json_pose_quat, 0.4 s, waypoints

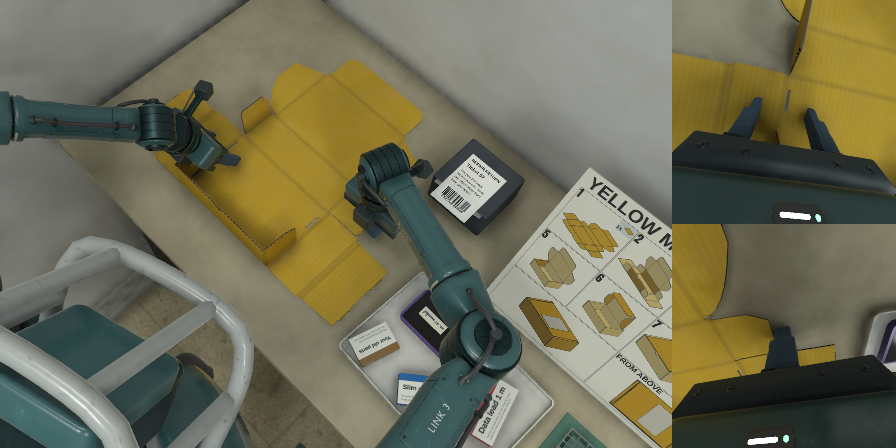R 535 -71 15, -2 -3 -100, -30 -95 3, 0. L 549 250 18, 47 -16 -87, -32 -95 0, 60. Base. Camera 63 -200 1072, 39 17 -91, 46 -89 3
{"right": {"position": [0.535, -0.071, 0.015], "rotation": [0.015, 0.988, -0.151, -0.006], "gripper": 0.000}, "left": {"position": [0.549, 0.250, 0.018], "rotation": [0.041, 0.954, -0.156, 0.254], "gripper": 0.060}, "base": [0.000, 0.000, 0.000]}

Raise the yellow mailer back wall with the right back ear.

{"right": {"position": [0.542, -0.057, 0.005], "rotation": [0.016, 0.988, -0.151, -0.007]}, "left": {"position": [0.550, 0.251, -0.001], "rotation": [0.038, 0.954, -0.155, 0.252]}, "base": [0.000, 0.000, -0.001]}
